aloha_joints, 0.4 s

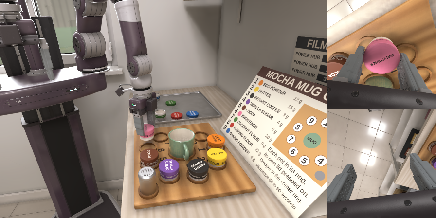R joints -24 1 11 112 0 56 25, 345 -60 330, 0 0 -100, 0 100 0, 94. L joints 10 23 33 112 -2 11 14, 359 241 90, 0 1 -100, -37 93 1, 58. Torso joints 805. Base. Camera 893 -67 436, -74 54 -41, 61 79 -5
[0.168, 0.408, 0.579, 1.960, -0.035, 0.189, 0.240, 0.62, -0.427, 0.011, 0.192, 1.959, -0.002, 0.980, 0.428, 1.00, 0.805, 0.000, 0.000, 0.000]

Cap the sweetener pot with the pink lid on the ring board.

[0.110, 0.487, 0.558, 1.867, -0.014, 0.218, 0.342, 0.51, -0.427, 0.009, 0.192, 1.961, -0.001, 0.979, 0.427, 1.00, 0.806, 0.000, 0.000, 0.000]
